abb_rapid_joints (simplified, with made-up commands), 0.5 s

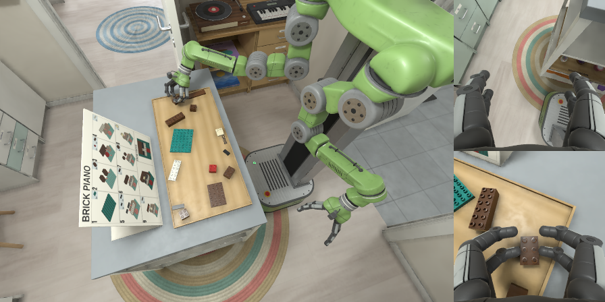R joints 30 -12 76 36 62 -95 60, 588 -341 36, 57 30 -77, 47 -88 0, 30, tips 18 -24 130, 18 22 130, -18 22 130, -18 -22 130. L joints 99 -54 49 113 77 -125 58, 168 421 -9, 52 16 -84, 27 -96 -2, 126, tips 18 74 147, 18 -74 147, -18 -74 147, -18 74 147. Torso joints 654. Base. Camera 547 442 835, -15 -46 -88, -96 29 1
T_ROB_R: MoveAbsJ [30.0,-12.2,75.9,36.3,61.7,-94.5,60.1], v10, fine, tool0;
T_ROB_R: g_MoveTo 30.3;
T_ROB_R: Set_thumb [18.4,-24.1,130.0];
T_ROB_R: Set_index [18.4,22.2,129.7];
T_ROB_R: Set_middle [-18.4,22.2,129.7];
T_ROB_R: Set_ring [-18.4,-22.2,129.7];
T_ROB_L: MoveAbsJ [99.5,-54.3,48.8,112.9,76.5,-124.8,57.9], v10, fine, tool0;
T_ROB_L: g_MoveTo 126.1;
T_ROB_L: Set_thumb [18.4,74.0,146.6];
T_ROB_L: Set_index [18.4,-74.1,146.5];
T_ROB_L: Set_middle [-18.4,-74.1,146.5];
T_ROB_L: Set_ring [-18.4,74.1,146.5];
Set_torso [654.0];
Set_base [0.0,0.0,0.0];

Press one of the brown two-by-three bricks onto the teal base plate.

T_ROB_R: MoveAbsJ [29.9,-12.3,76.0,36.4,61.7,-94.6,60.1], v10, fine, tool0;
T_ROB_R: g_MoveTo 11.0;
T_ROB_R: Set_thumb [18.4,-14.5,127.0];
T_ROB_R: Set_index [18.4,8.0,124.6];
T_ROB_R: Set_middle [-18.4,8.2,124.7];
T_ROB_R: Set_ring [-18.4,-8.2,124.7];
